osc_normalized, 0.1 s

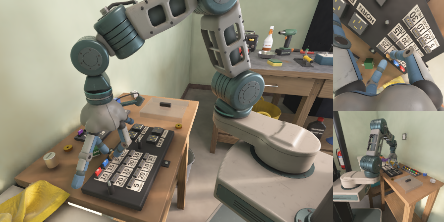R 396 345 51, 2 2 -100, -49 87 0, 160, tips 0 -126 136, 18 0 157, 0 126 136, -18 0 157. Base. Camera 20 482 387, 63 -60 -50, -69 -72 -2

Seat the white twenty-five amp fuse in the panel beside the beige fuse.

[0.079, -0.037, 0.064, 0.000, 0.000, 0.000, -1.00, 0.000, 0.000, 0.000, 0.000, 0.000, 0.000, 0.000, 0.000, 0.000, 0.000, 0.000, 0.000, 0.000, 0.000, 0.000]
